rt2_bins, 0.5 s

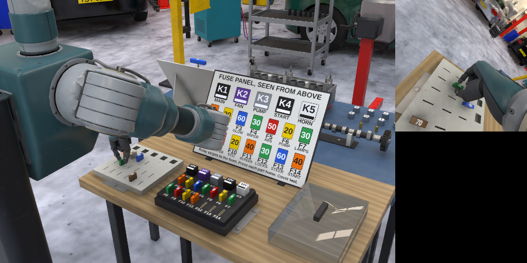R 422 248 896, 0 1 -100, 0 100 1, 5, tips 15 32 124, 16 61 126, 7 43 74, -10 40 66, -21 40 59. Base. Camera -364 -674 1610, 70 53 -47, 59 -81 -4

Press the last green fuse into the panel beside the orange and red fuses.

0 128 127 127 128 128 128 255 128 132 128 129 123 128 128 128 128 128 128 128 128 128 128 128 128 128
